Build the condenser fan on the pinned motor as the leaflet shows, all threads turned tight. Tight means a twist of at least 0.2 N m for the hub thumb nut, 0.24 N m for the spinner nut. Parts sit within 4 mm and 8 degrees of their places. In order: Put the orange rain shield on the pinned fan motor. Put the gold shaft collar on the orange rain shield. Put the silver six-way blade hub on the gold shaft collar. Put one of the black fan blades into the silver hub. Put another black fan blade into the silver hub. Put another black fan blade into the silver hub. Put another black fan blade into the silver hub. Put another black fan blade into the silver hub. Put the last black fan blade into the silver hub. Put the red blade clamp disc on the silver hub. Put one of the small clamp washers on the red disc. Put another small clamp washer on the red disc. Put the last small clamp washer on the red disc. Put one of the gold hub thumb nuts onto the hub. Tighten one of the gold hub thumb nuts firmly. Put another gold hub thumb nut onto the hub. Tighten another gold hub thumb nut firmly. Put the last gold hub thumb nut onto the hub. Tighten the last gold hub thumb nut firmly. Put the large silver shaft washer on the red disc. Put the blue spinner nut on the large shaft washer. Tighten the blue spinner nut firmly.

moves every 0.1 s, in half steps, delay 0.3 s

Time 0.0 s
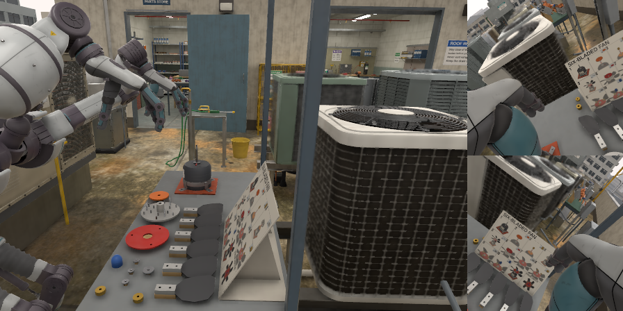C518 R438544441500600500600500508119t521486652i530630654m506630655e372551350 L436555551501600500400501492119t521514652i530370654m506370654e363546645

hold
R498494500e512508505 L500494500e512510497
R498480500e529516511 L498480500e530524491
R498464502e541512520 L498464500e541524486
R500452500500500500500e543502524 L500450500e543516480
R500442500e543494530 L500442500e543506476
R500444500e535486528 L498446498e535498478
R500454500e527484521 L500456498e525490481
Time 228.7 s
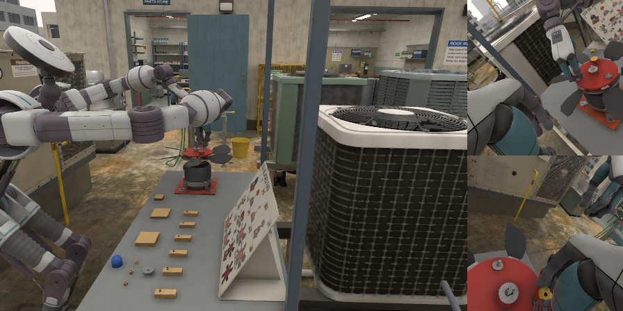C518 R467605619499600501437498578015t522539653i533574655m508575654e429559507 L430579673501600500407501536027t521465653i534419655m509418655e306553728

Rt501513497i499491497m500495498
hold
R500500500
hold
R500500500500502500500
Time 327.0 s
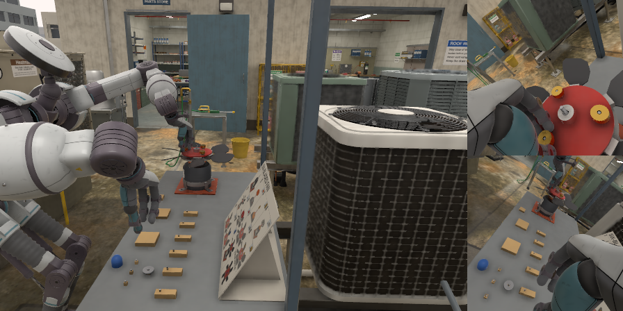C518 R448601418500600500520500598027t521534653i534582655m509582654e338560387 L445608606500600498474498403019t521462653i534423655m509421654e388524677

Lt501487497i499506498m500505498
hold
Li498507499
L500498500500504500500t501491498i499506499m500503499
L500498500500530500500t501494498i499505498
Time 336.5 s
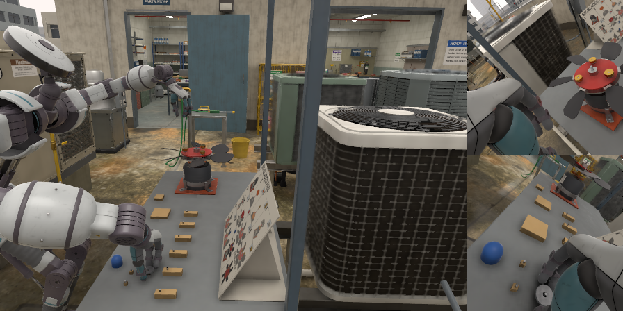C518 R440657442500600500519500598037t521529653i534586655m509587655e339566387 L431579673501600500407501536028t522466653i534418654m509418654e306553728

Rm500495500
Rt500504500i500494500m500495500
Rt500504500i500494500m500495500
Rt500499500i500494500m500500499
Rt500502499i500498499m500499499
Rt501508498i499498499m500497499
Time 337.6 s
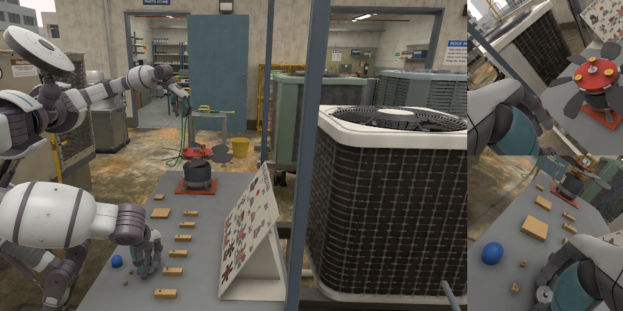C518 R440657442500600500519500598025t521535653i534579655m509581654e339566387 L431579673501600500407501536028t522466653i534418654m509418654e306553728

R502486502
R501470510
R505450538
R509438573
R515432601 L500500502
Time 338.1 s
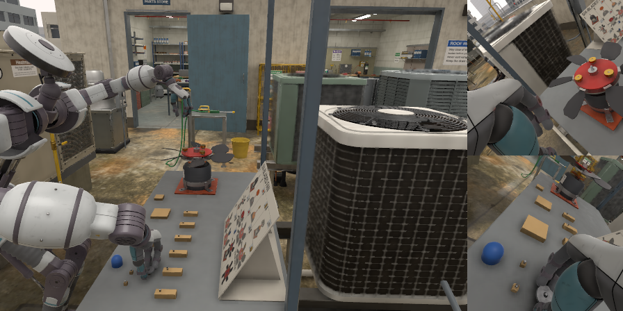C518 R440656443500600500519500598024t521535653i533579655m509581654e339566387 L431579673501600500407501536028t522466653i534418654m509418654e306553728

R515432617e541486509
R517436626e553484516
R517436628e559482518
R515440627502500500500e565484523
R515442627m500495498e570478527
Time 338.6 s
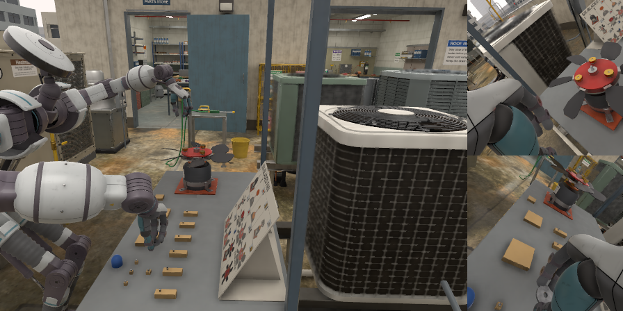C518 R442641461500600499519501598024t521535653i533579655m509581654e344564388 L431579673501600500407501536028t522466653i534418654m509418654e306553728

R517444630
R516444632t500507499
R514446631m499496499
R515446629t501508498e586468552
R515450629t501509498e586462560
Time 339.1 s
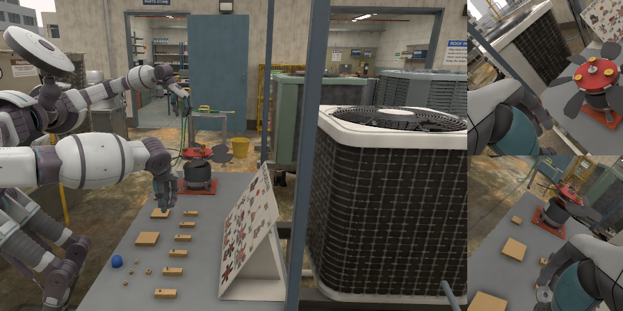C518 R446626494500600499519501598024t521535653i533579655m509581654e361559395 L431579673501600500407501536028t522466653i534418654m509418654e306553728

R516450632e587462567
R514452631t501510498m500495498e587464575 Le498496498
R516452634t500509498e584458582
R514456631t500510498e580464586
R516452634t501511498i500495499m500494498e577462594
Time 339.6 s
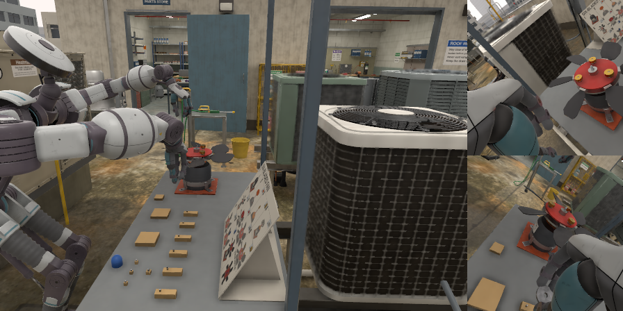C518 R450613527499600499519501598024t521535653i533578655m508581654e384551410 L431579673501600500407500536028t522466653i534418654m509418654e306553728

R514458633e573462600 Le504506500
R516462636t501511497e567462603
R516466636e562468609
R516468636e558472615
R516474636e552474618
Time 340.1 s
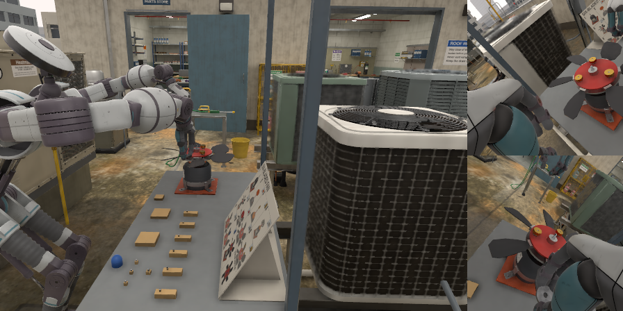C518 R453601561499600499519501598024t521535653i534578655m509581654e404540434 L431578673501600500407501536028t522466653i534418654m509418654e306553728

R516484634e545480620
R514506613e537494603
R510528583e527510574
R507540543e515514539
R505540512
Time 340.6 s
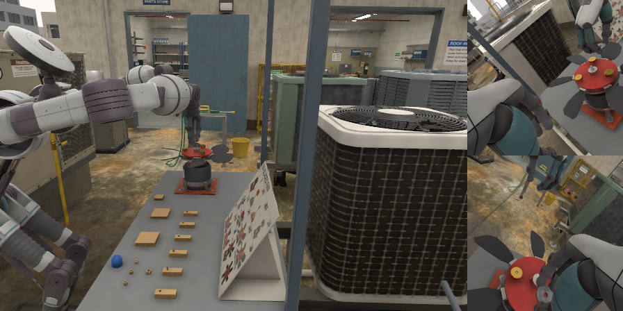C518 R457594595499600499519501598024t521535653i534578655m509581654e418533464 L431579673501600500407501536028t522466653i534418654m509418654e306553728

R504524496
hold
hold
hold
R500504498
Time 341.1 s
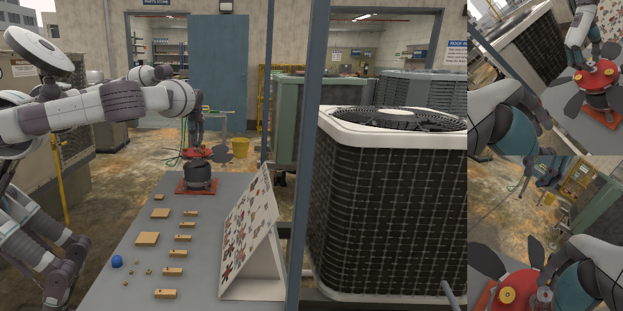C518 R459601607500600499519501598024t521535653i534578655m509581654e422536474 L431579673501600500407501536028t522466653i534418654m509418654e306553728

R502508494
R502510496
R500510498
R500512500
R500514500
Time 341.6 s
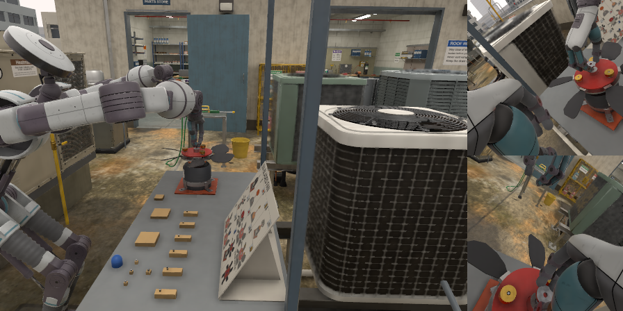C518 R459602607500600500519500598024t521535653i534578655m509581654e422536474 L431579673501600500407501536028t522466653i534418654m509418654e306553728

R500516500
R500516500
R500516500
R500514500
hold
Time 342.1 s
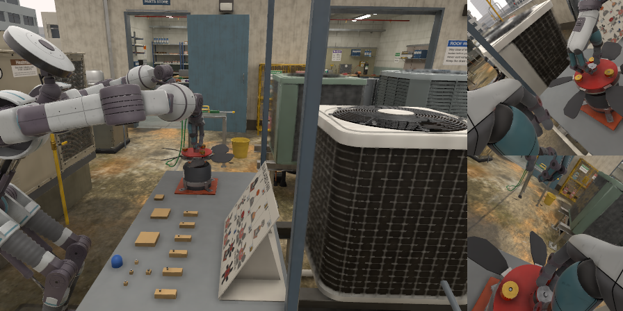C518 R459605606500600500519500598024t521535653i534578655m509581654e423538474 L431579673501600500407501536028t522466653i534418654m509418654e306553728

hold
hold
Rt500505499i499498499m500497499
Rt500499500i500499500m500499500
Ri500501500m500501500
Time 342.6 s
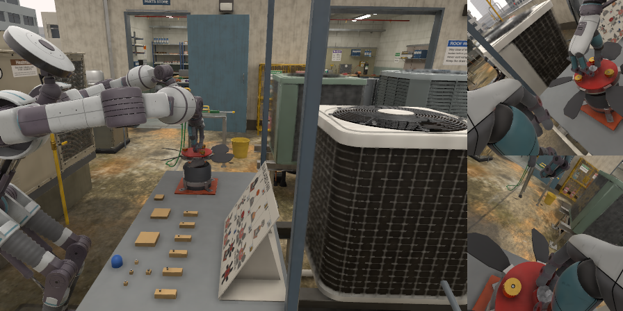C518 R459608606500600500519500598024t521535653i534578655m509581654e423540474 L431579673501600500407501536028t522466653i534418654m509418654e306553728

hold
Rt500499500i500501500m500501500
Ri500501500m500501500
Rt500496500i500504500m500504500
hold
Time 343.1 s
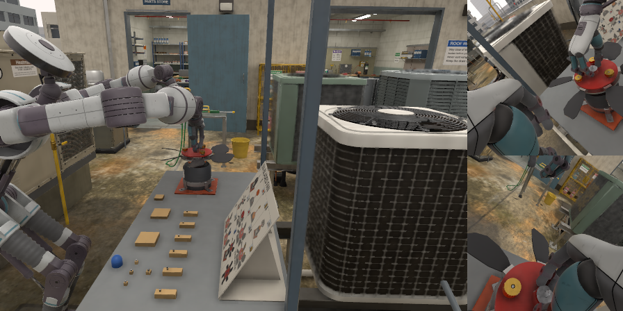C518 R459608606500600500519500598027t521533653i534580655m509582655e423540474 L431579673501600500407501536028t522466653i534418654m509418654e306553728

Rt500498500i500504500
hold
R500492500t500501500
R500476500e496482500
R498454494t500498500i500503500m500501500
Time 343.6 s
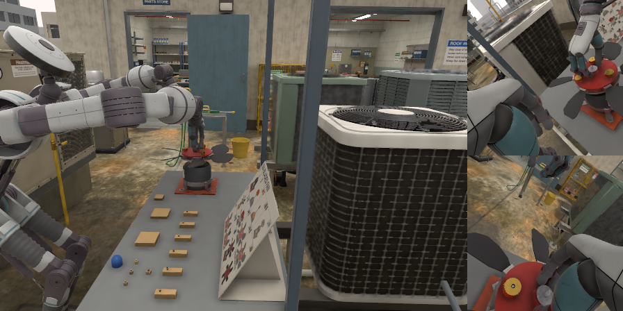C518 R459608606500600500519500598034t521530653i534583655m509586655e423540474 L431579673501600500407501536028t522466653i534418654m509418654e306553728

R493440483
R485446455m500501500
R476466416i499501500m500501500e468480419
R468490383e456494388
R464506367e449510378
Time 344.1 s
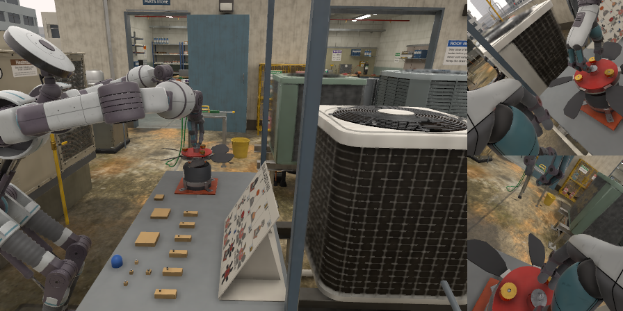C518 R459600605500600500519500598037t521529653i534587655m509587655e422536472 L431579673501600500407501536028t522466653i534418654m509418654e306553728

R462520363e441524373
R462528365e435524379
R462532367e428532382
R461532369e422532388
R462538367e417538396
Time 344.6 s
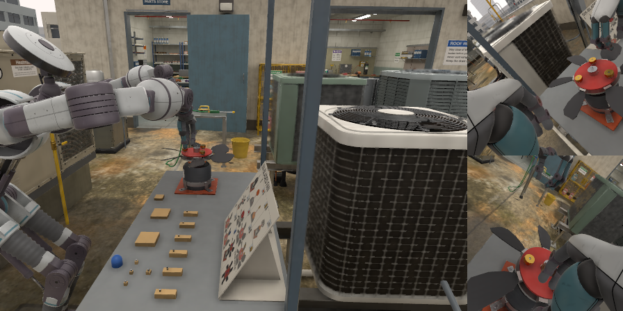C518 R451597577501600500519500598039t521528653i533588655m509588655e411535445 L431579673501600500407501536028t522466653i534418654m509418654e306553728

R464538367e409542397
R464542367e405540407
R463544369e398538412
R461546369e394542418 Le500500500
R463544371e389540426
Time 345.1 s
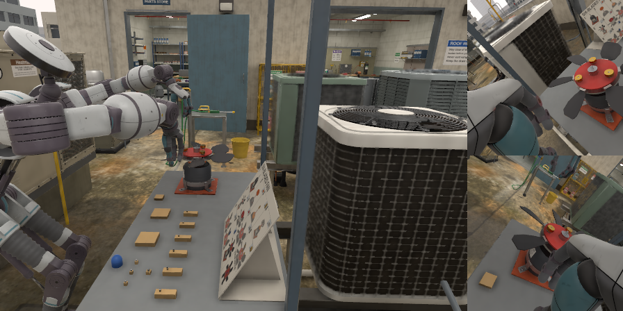C518 R441606544501600500519499598039t521528653i533588655m509588655e390544417 L431579673501600500407501536028t522466653i534418654m509418654e306553728

R463548369e387538434
R461552369
R463548371
R465550371
R465552373
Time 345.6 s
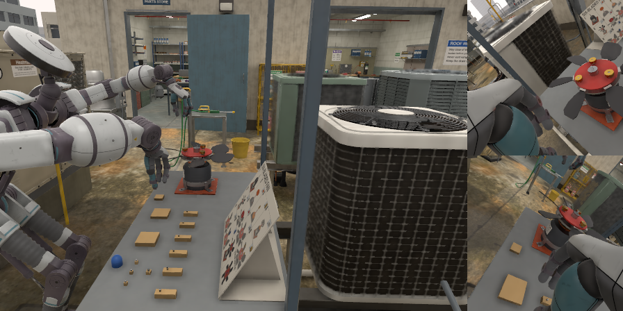C518 R432617511500600500519499598039t521528653i533588655m509588655e363555396 L431579673501600500407501536028t522466653i534418654m509418654e306554728

R465554373
R465556375
R465560375
R466562383e420516492
R471562400e436516495 Le502506502
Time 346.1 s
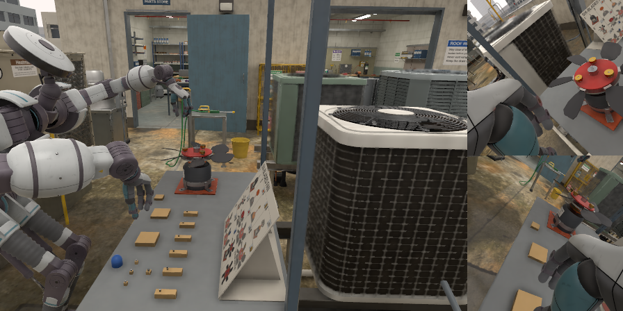C518 R423630479500600501519499598039t521528653i533588655m509588655e333563386 L431579673501600500407501536028t522466653i534418654m509418654e306553728

R479556428
R491546463
R495534488
R500516500
hold
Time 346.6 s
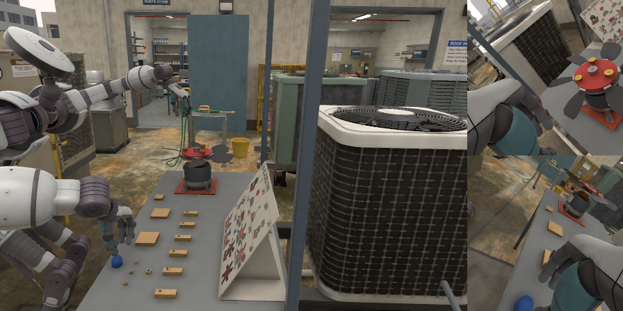C518 R416645452500600501519499598039t521528653i533588655m509588655e315567383 L430578673501600500407501536028t522466653i534418654m509418654e306554728

hold
hold
R492514503
R483528507
R483538507
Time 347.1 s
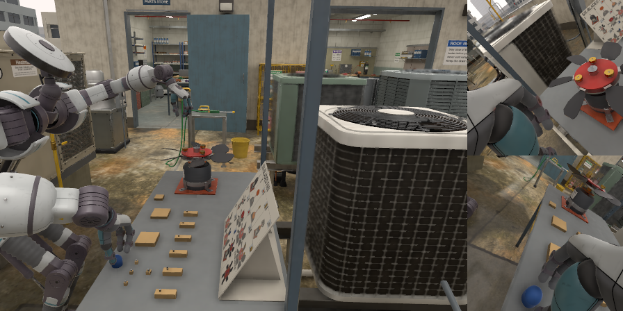C518 R415649451500600500519500598039t521528653i533588655m509588655e315567383 L431579673501600500407501536028t522466653i534418654m509418654e306554728

R492534503
R498522500
R500510500
hold
Rt500501500i500497499m500498500
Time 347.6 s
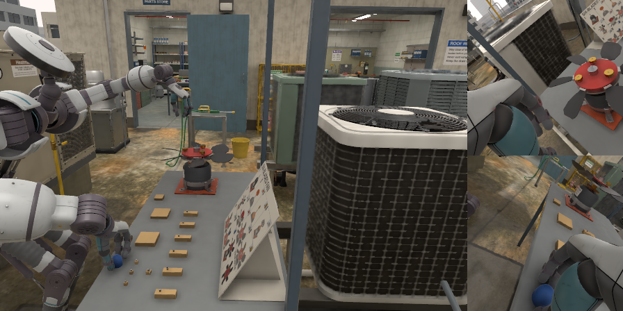C518 R412656452500600500519500598039t521528653i533588655m509588655e315566383 L431579673501600500407501536028t522466653i534418654m509418654e306554728

Rt500505500i500494500m500495500
Rm500495500
Ri500495500m500495500
Rt500503500i500494500m500495500
Rt500503500i500494500m500495500
Rt500499500i500494500m500500499
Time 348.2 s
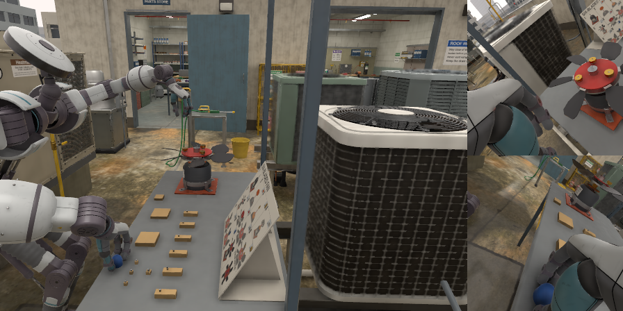C518 R412657452500600500519500598031t521532653i533583655m509584655e315566383 L431579673501600500407501536028t522466653i534418654m509418654e306554728

Rt501507498i500497498m500497498
Rt502516496i499495497m500493497
Rt502517496i499495498
Rt501514497
hold
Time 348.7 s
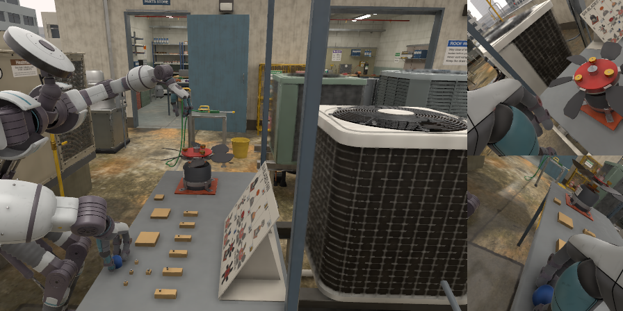C518 R413657452500600500519500598026t521532653i534577655m509580654e315566383 L431579673501600500407501536028t522466653i534418654m509418654e306554728

Rt501514497i499493498m499493498
hold
hold
Rt501515496m500492497 Lt500501501i500497501
Lt499511502i498485503m499508495
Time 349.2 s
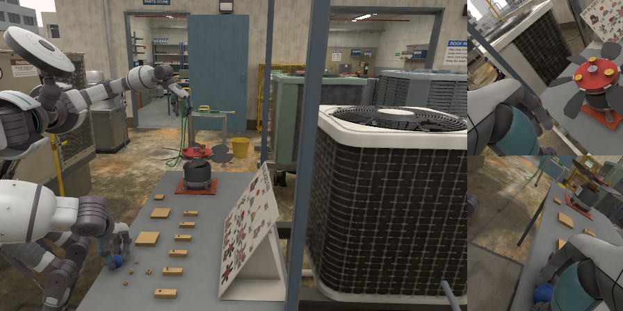C518 R413657452500600500519500598024t521535653i534578655m509580654e315566383 L431579673501600500407501536028t522466653i534418654m509418654e306554728

Lt499526503i495473503m498525472
Ri499493498 Lt500539499i492465499m499527452
Lt501532497i491469496m501516451
Lt501522496i493480495m501502470
Lm500499487
Li498497499
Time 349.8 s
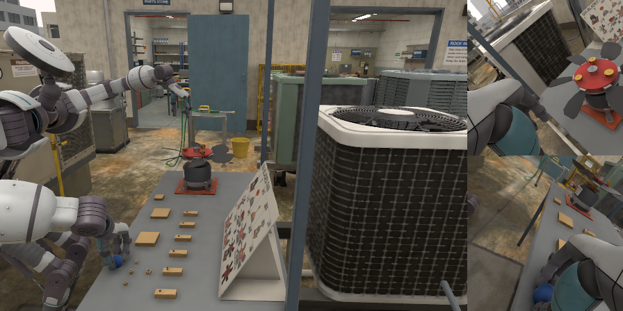C518 R413657452500600500519500598024t521535653i534578655m509580654e315566383 L431579673501600500407501536054t521492656i529390658m507443624e306554728

Lm500500498
hold
hold
R500484502 L508504495498500500500t500497501i500504501e504490498
R503468508t502516496i499492498m499491497e496502502 L517508489496498502500t500494501i500507502
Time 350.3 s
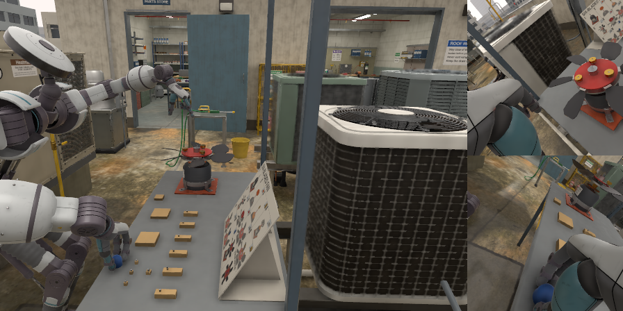C518 R413657452500600500519500598024t521535653i534578655m509580654e315566383 L431579673501600500407501536085t522513652i522370653m508446593e306554728

R513452535t502517496 L525514488488492503500t500491501i500509501
R521446566500498500500t502517495 L527524486482488503500i500508501
R531438597500492500500t501518495i498492497 L527526490476484504500t500495500i500505500
R534436613500488500500 L525526494473484506500t500496500i500504500
R537438621500482500500i498491497m500490496 L522524496471484506500t500494501i500507501m500500499
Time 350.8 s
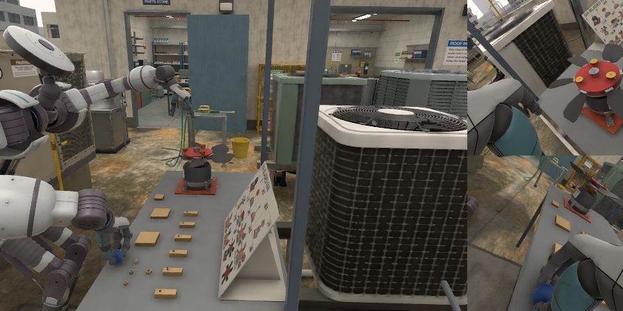C518 R413652453500600500519500598023t521535653i534578655m509580654e315567383 L433579671500600498406501535078t522509653i522376654m508446593e309553727

R537442621500478500500t502519494 L521524493473484506500t499499500i499501500m501500500
R539446621502476500500e628474531 L519524493473484508500t500497500i500503500
R537448623502476500500e627470541 L519524491473484508500t500492501i500508501m500500497
R539448623502476500500e629466550 L521526493473484508500t500501500i500499500m499500500
R537450625500476500500e628466559 L519524493473484510500t500503499i500495499
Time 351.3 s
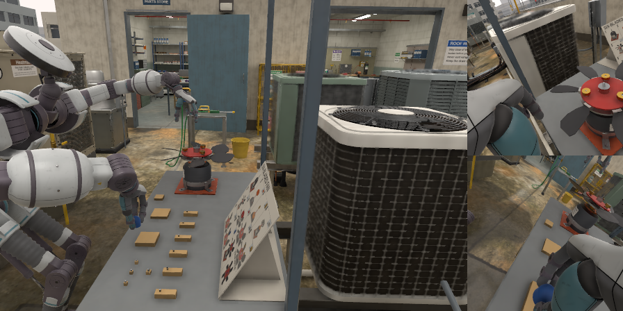C518 R422636482500600499507501600023t521535653i533578654m509580654e338563387 L439586668497596474402502521063t522499654i522387655m508445592e310554727

R537450625500476500500e627464569 L519524493473484510500m500500502
R537448625502476500500e621470575 L519524493473484512500
R537452625502474500500e616470585 L519528491473486512500
R539454625502474498500e612474592 L519526491473486512500
R539454625500476498500e607474602 L519526493475486514500
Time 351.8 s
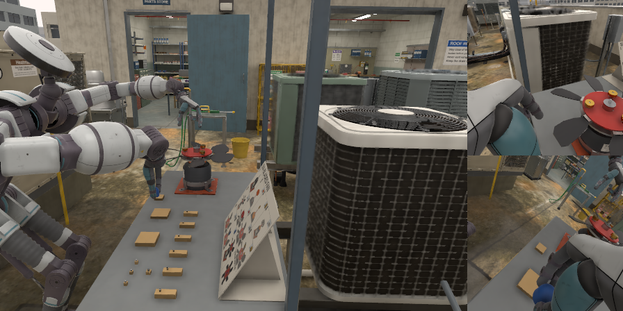C518 R431622513500600499486501599023t521535653i533578654m509580654e371554401 L444592665494587451400497507064t522499653i521385655m508446592e313555727

R539454625500476500500e599476605 L519524493475488514500
R537456625500476500500e592476613 L519528493475488514500
R539456627502476500500e585478621 L519528493475488514500
R539458627502476498500e577484624 L517530493475488516500
R539458627500476498500e569484629 L517530491475490516500
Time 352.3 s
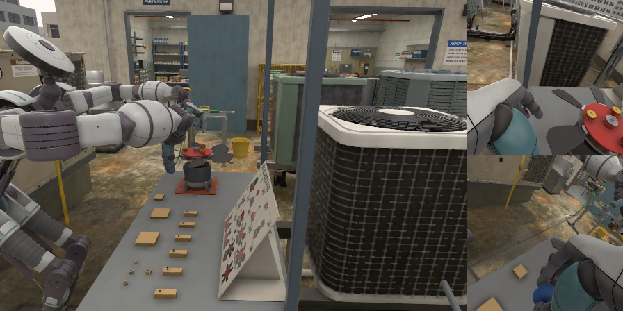C518 R441610545500600499464501593023t521535653i533578654m509580654e400547426 L449598662491573432401485497065t522500653i521384654m508445593e317557727

R537462627500478498500e562486637 L521532489475490516500e529506494
R537464627500480500500e554488640 L521536489477492514500e531506494
R539468627500484498500e542490637 L519532489485494511500
R537474621500488498500e534494637 L513532491491496507500
R531488601e524498614 L506516494
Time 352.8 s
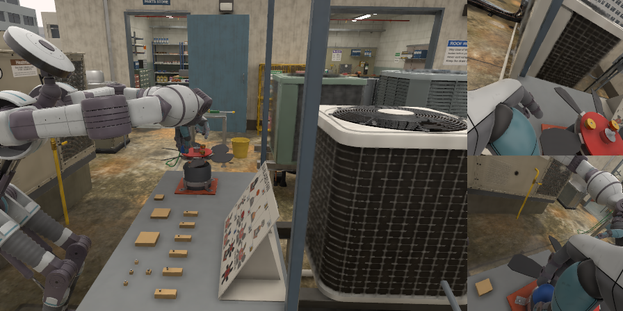C518 R450600577500600499445500584023t521535653i533578654m509580654e419543459 L454605659489554417405470494065t522500653i521384654m508445593e323559726

R523502574500498498500e512502579
R513520537e507510541
R505528510e503516508 L500500498
R502522496e502512496
Re498502494
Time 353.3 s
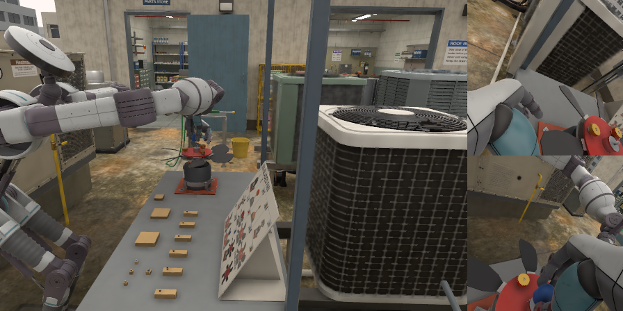C518 R458595605499600499437500578023t521535653i533578654m509580654e426542490 L457610658488546412407464493065t522500653i521384654m508445593e327560725

hold
hold
hold
hold
R502506498502500500500t501519495m499489496
